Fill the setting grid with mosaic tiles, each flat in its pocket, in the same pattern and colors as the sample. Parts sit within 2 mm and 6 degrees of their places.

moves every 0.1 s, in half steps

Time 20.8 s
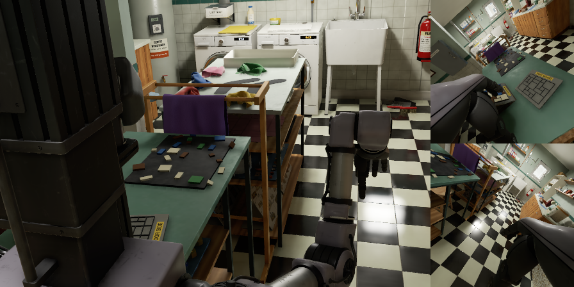C524 R580649510500600500529500596096t515488623i526605624m505606625r484606622l460602603e545666450 L368619501501600500471500404096t515512623i526395624m505394625r484394622l460398603e317586410

hold
Lm500502500
Lm500519499r501511501l500502501
Lm500544485r504542494l505524507
Lm500556462r505563467l511553495
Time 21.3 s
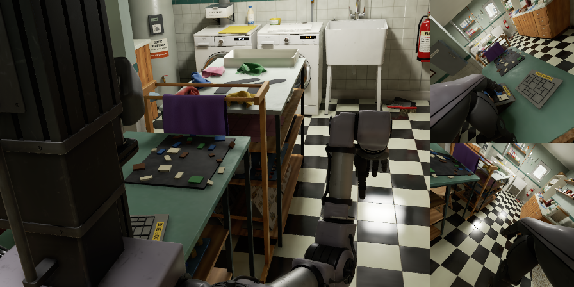C524 R580649510500600500529500596096t515488623i526605624m505606625r484606622l460602603e545666450 L368619501501600500471500404086t515512623i526395624m505427618r486422620l463412609e317586410

Li500501500m500542456r504552447l512561467
Lm500519468r501523457l507539453
Lr500504478l502511465
Li500499500m500501494r500501493l499498485
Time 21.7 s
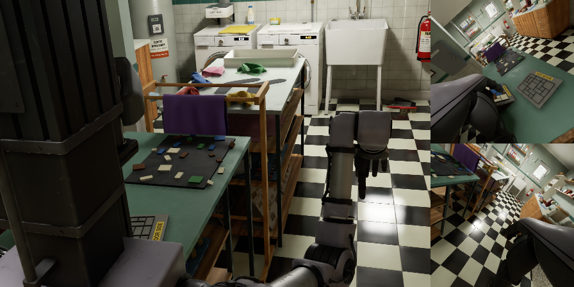C524 R580649510500600500529500596096t515488623i526605624m505606625r484606622l460602603e545666450 L368619501501600500471500404071t515512623i526396625m505457578r489460571l473463564e317586410

Li500501501m500500495r500500495l500499494
Lt500497501i499508501
Lt500493501i499512501r500499498
L500500500500500502500t500490501i499512500
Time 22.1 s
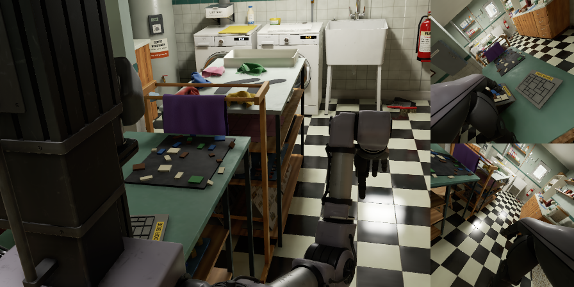C524 R580649510500600500529500596096t515488623i526605624m505606625r484606622l460602603e545666450 L368619501501600500471500404061t515507624i525405626m505457574r489460567l473462560e317586410

Lt500489501i499511496
Lt500490498i499510491
Lt500489493i499510487
Lt500489489i499509488
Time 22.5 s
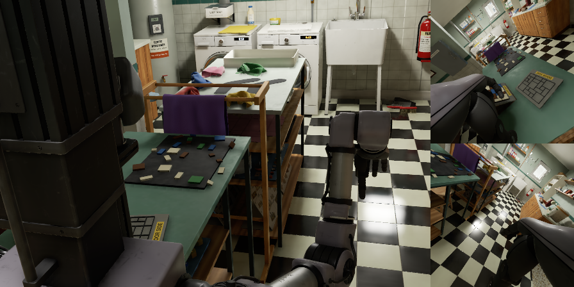C524 R580649510500600500529500596096t515488623i526605624m505606625r484606622l460602603e545666450 L368619501500600500471500404040t515493621i524420615m505457574r489460566l473462560e317585409

Lt500490486i499509493
R500494500 L500494500t500490490i500504497e498498500
R500486500e500486500 L500486500t500496494i500503499e498488500
R500474500e500474500 L500474500t500496498e498476502
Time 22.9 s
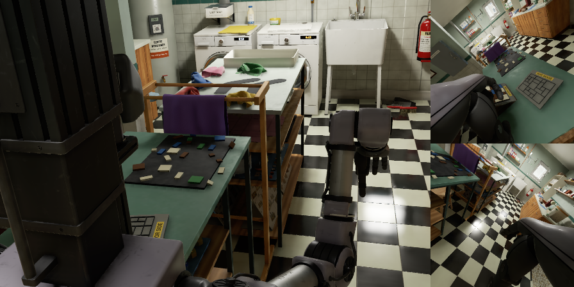C524 R580647510500600500529500596096t515488623i526605624m505606625r484606622l460602603e545664450 L368617501500600500471500404026t515483608i523426610m505457574r489460566l473462560e317584409

R500464500e500464500 L500464500e498466502
R500454500e500454502 L500454500t500495499i500503499m500500499r500500499l500500499e504454498
R500446500e500448504 L502446500t500498500i500501500m500500501e516440491
R500446500e498448504 L502446500e516440491
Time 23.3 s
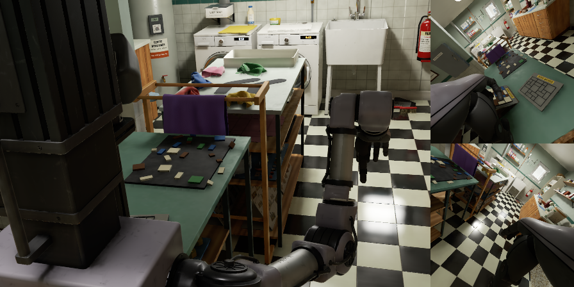C524 R580637510500600500529500596096t515488623i526605624m505606625r484606622l460602603e545655450 L368606501500600500471500404022t515479608i523428609m505457574r489460566l473462559e319574408

R500450500e500452502 L500450502i500499501m500500501e508448496
R500456500e500456502 L500454500i500499500r500500501l500500501e502456500
R500458500e500458500 L500456500e498460500
R500458500e500456500 L500456500e498460502
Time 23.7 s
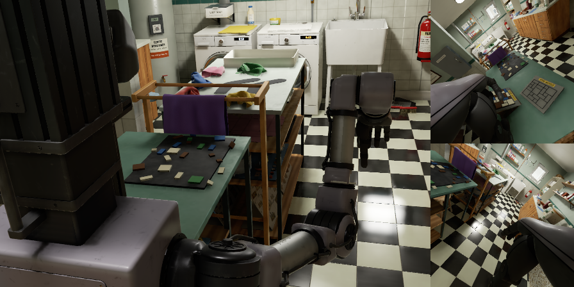C524 R580627510500600500529500596096t515488623i526605624m505606625r484606622l460602603e545644450 L368596501500600500471500404023t515480608i523427609m505457575r489460566l473462560e320563408

R500458500e500456500 L500458500e498460502
R500456500e500456500 L500456500e500458500
R500456500e500456500 L500458500e500458500
R500458500e500458500 L500458500e500460500
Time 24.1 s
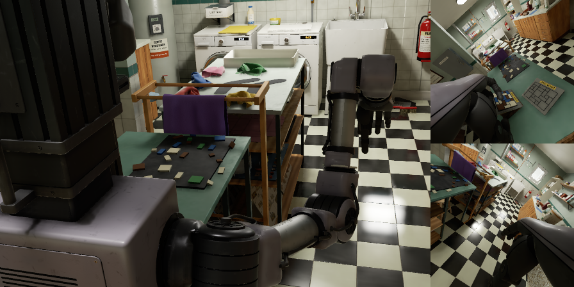C524 R580617510500600500529500596096t515488623i526605624m505606625r484606622l460602603e545635450 L368587501500600500471500404023t515480608i523427609m505457575r489460566l473462560e320554408

R500458500e500458500 L500458500e498460502
R500458500e500458500 L500458500e498460502
R500458500e500458500 L500458500e498460502
R500454500e500454500 L500454500e502454500
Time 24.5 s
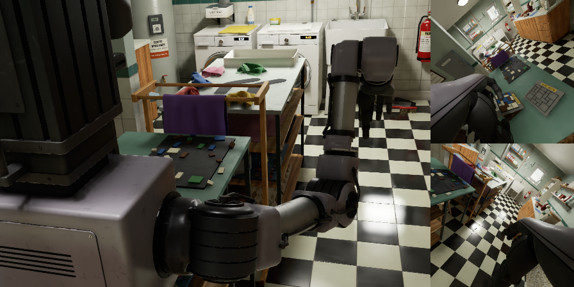C524 R580608510500600500529500596096t515488623i526605624m505606625r484606622l460602603e545626450 L368578501500600500471500404023t515480608i523427609m505457575r489460566l473462560e319545408

R500456500e500456500 L500456500e500456500
R500462500e500462498 L502462500e494464504
R500470500e502468496 L500470500e482476511
R500478500e502476496 L500478500e482486511
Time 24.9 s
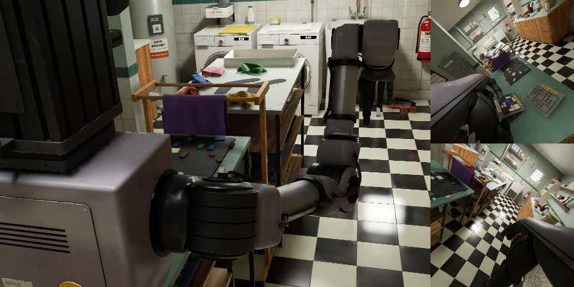C524 R580600510500600500529500596096t515488623i526605624m505606625r484606622l460602603e545617450 L368570501500600500471500404023t515480608i523427609m505457575r489460566l473462560e318537409

R500490500 L500490500
hold
hold
hold
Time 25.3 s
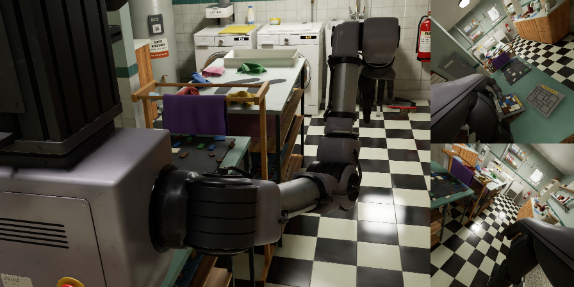C524 R580600510500600500529500596096t515488623i526605624m505606625r484606622l460602603e545616450 L368569501500600500471500404023t515480608i523427609m505457575r489460566l473462560e317536409

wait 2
B501499501
B503496503
B506492505
B508488507
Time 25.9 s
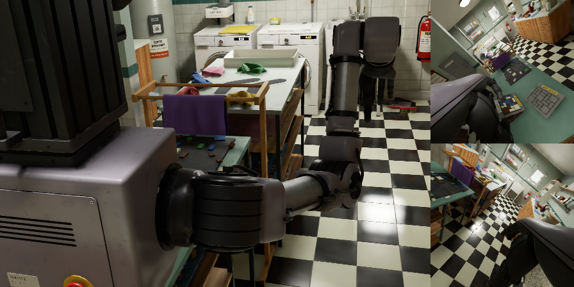C524 R582600513500600500528500596096t515488623i526605624m505606625r484606622l460602603e546616451 L370569501500600500472500404023t515480608i523427609m505457575r489460566l473462560e319536409

B511485509
B514482511
B516479513
B519475516
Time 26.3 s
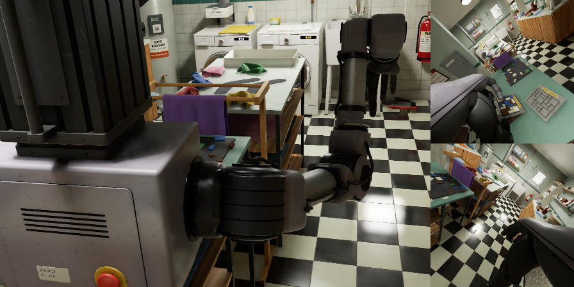C524 R587600521500600500524500597096t515488623i526605624m505606625r484606622l460602603e553616458 L376569503500600500476500403023t515480608i523427609m505457575r489460566l473462560e327536409

B521472518
B523469520
B525466521
B528463523
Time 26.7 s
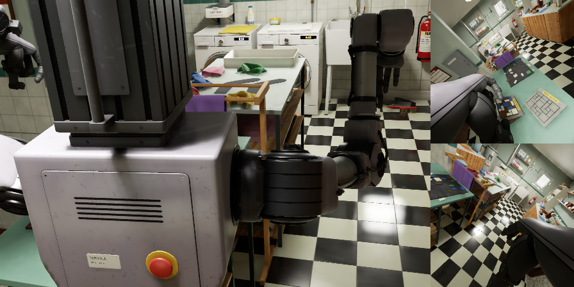C524 R595600537500600500518500598096t515488623i526605624m505606625r484606622l460602603e565616471 L386569505500600500482500402023t515480608i523427609m505457575r489460566l473462560e342536408

B530461524
B533458527
B534456528
B536454529
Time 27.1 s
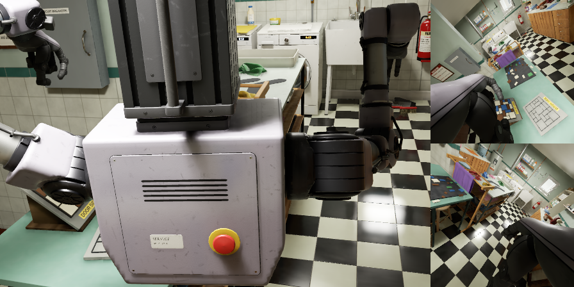C524 R605600558500600500510500599096t515488623i526605624m505606625r484606622l460602603e579616490 L399569510500600500490500401023t515480608i523427609m505457575r489460566l473462560e363536409

B537452531
B539449533
B541447533
B543445535
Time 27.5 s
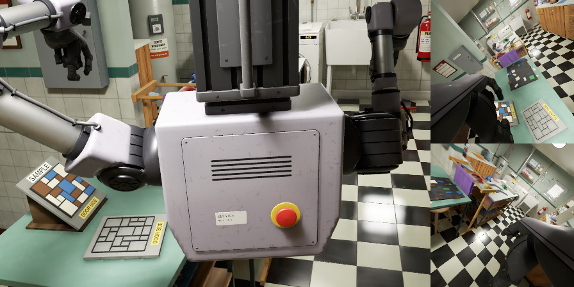C524 R614600584500600500500500600096t515488623i526605624m505606625r484606622l460602603e595616513 L413569516500600500499500400023t515480608i523427609m505457575r489460566l473462560e387536413

B544444536
B544443536
B545442537
B546442537
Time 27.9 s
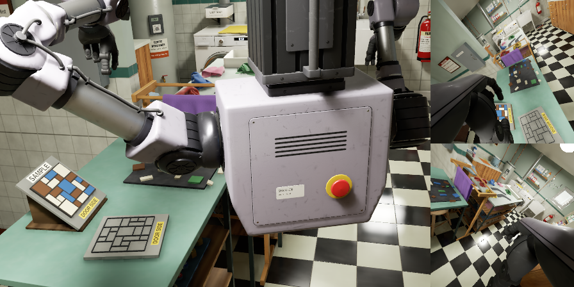C524 R621600615500600500489500599096t515488623i526605624m505606625r484606622l460602603e610616542 L429569525500600500510500401023t515480608i523427609m505457575r489460566l473462560e414536419

B548440539
B548440539
B546441538
B547440538
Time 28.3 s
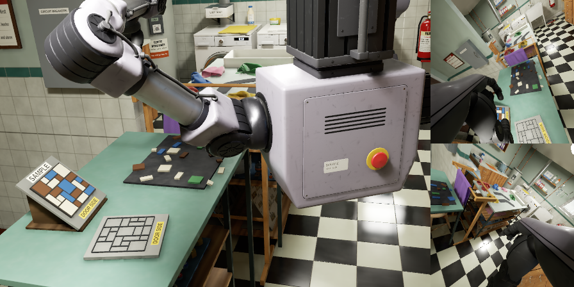C524 R624600648500600500478500598096t515488623i526605624m505606625r484606622l460602603e622616574 L444569536500600500522500402023t515480608i523427609m505457575r489460566l473462560e441536429

B547439538
B547439539
B546441538
B546442537
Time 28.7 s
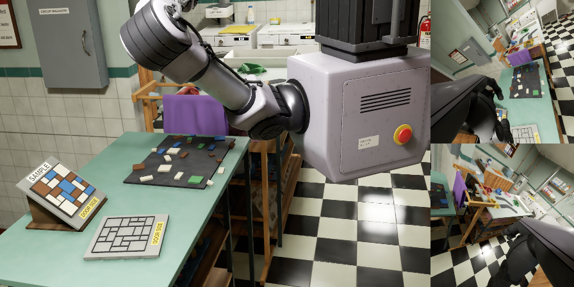C524 R625600677500600500468500595096t515488623i526605624m505606625r484606622l460602603e630616607 L457569547500600500532500405023t515480608i523427609m505457575r489460566l473462560e468536443

B544444536
B544444536
B543445535
B541448533
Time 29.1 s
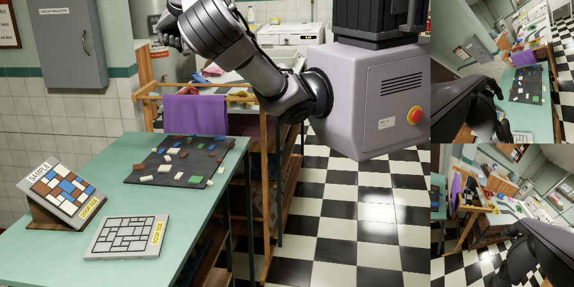C524 R621600711500600500457500590096t515488623i526605624m505606625r484606622l460602603e635616639 L470569562500600500543500410023t515480608i523427609m505457575r489460566l473462560e491536458

B540448533
B539449532
B537452531
B535455529
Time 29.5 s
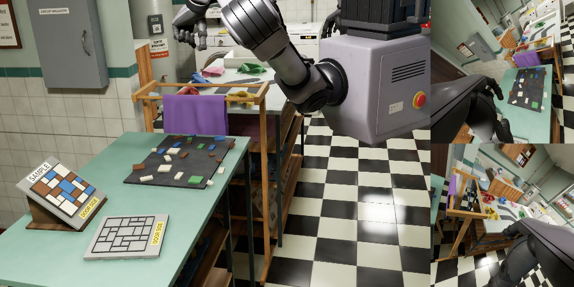C524 R615600737500600500449500586096t515488623i526605624m505606625r484606622l460602603e636616667 L479569575500600500551500414023t515480608i523427609m505457575r489460566l473462560e510536473

B533457527
B531459526
B529462524
B527465522
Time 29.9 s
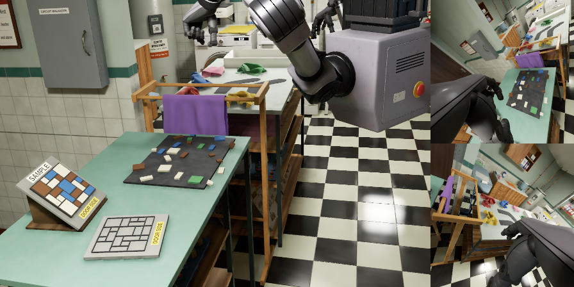C524 R609600758500600500442500582096t515488623i526605624m505606625r484606622l460602603e634616690 L485569586500600500557500418023t515480608i523427609m505457575r489460566l473462560e524536487

B525468520
B522470519
B519474517
B517477514
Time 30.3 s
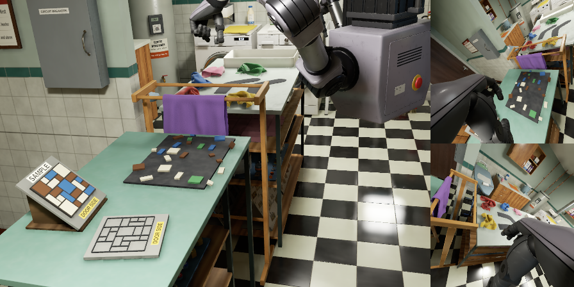C524 R603600772500600500438500578096t515488623i526605624m505606625r484606622l460602603e632616707 L489569594500600500562500421023t515480608i523427609m505457575r489460566l473462560e534536498

B515481512
B512484510
B510487508
B507490506
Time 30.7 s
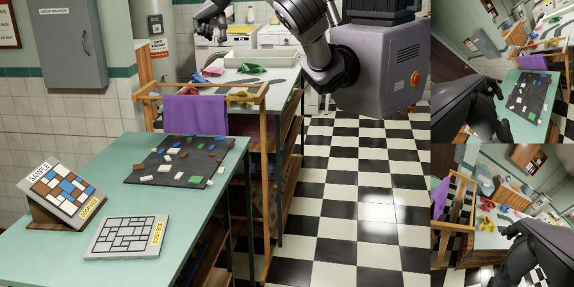C524 R600600780500600500436500577096t515488623i526605624m505606625r484606622l460602603e631616716 L491569598500600500564500423023t515480608i523427609m505457575r489460566l473462560e539536504

B504494504
hold
hold
hold
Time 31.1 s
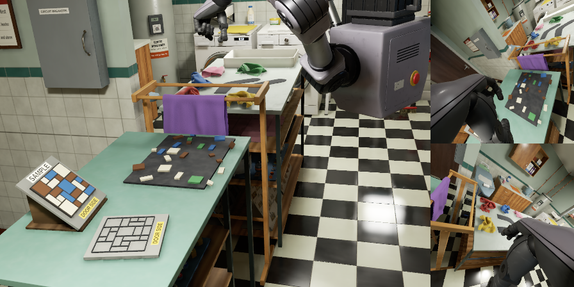C524 R599600781500600500435500576096t515488623i526605624m505606625r484606622l460602603e631616718 L491569599500600500564500424023t515480608i523427609m505457575r489460566l473462560e540536506

L484492503504500504500
L468482507508502506500
L452474510512502509500
L444472508516502511500
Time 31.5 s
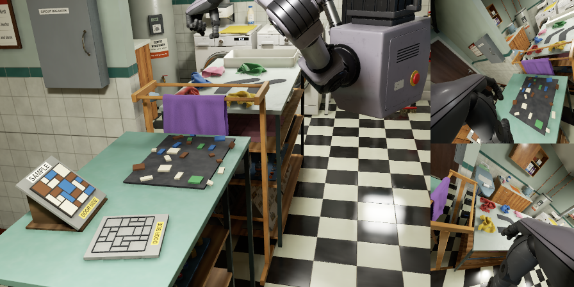C524 R599600781500600500436500576096t515488623i526605624m505606625r484606622l460602603e631616718 L483565600495600507563508423023t515480608i523427609m505457575r489460566l473462560e535539505

L438472509518500511500
L438474507516498509500
L436478507516498509500
L436480505516498509500
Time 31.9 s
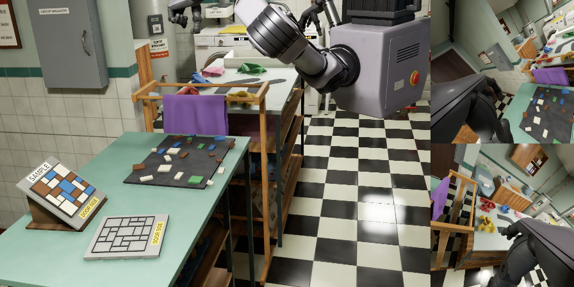C524 R599600781500600500436500576096t515488623i526605624m505606625r484606622l460602603e631616718 L469560602489597520563522426023t515480608i523427609m505457575r489460566l473462560e524549505

L436484503516496509500
L434488503516494509500
L434492503516492507500
L436496501514492505500
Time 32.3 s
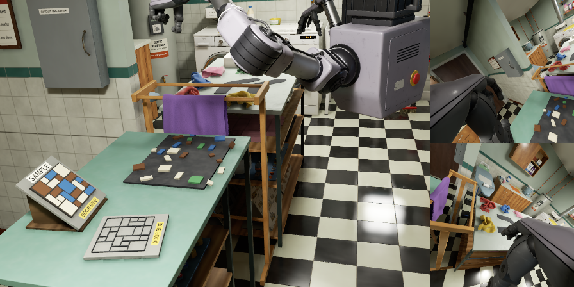C524 R599600781500600500436500576096t515488623i526605624m505606625r484606622l460602603e631616718 L455558603483594531565534432023t515480608i523427609m505457575r489460566l473462560e515558506

L434500501514492505500
L434504499514490505500
L434508499514488503500
L434514501514488503500
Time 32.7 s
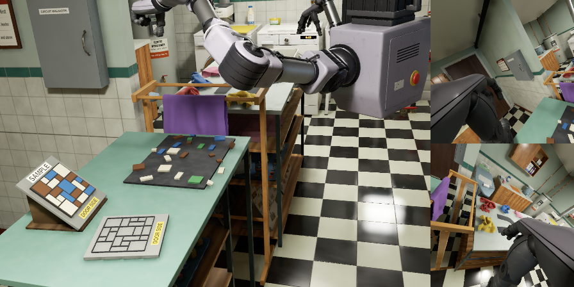C524 R599600781500600500436500576096t515488623i526605624m505606625r484606622l460602603e631616718 L442559603479590538568542440023t515480608i523427609m505457575r489460566l473462560e507567509

L436520501512490503500
L438524501512490501500
L438528503510488500500
L442532504510486498500
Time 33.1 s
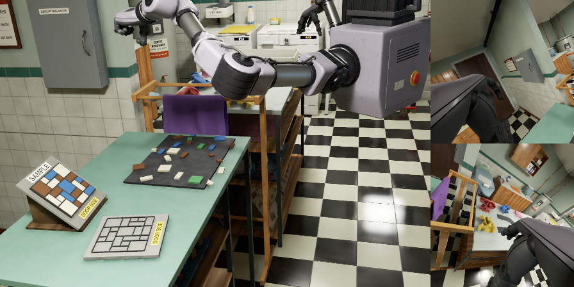C524 R599600781500600500436500576096t515488623i526605624m505606625r484606622l460602603e631616718 L427564604475586544573547450023t515480608i523427609m505457575r489460566l473462560e502574513

L442538504510486498500
L442546506508486498500
L448548508506488498500
L450552512506488496500
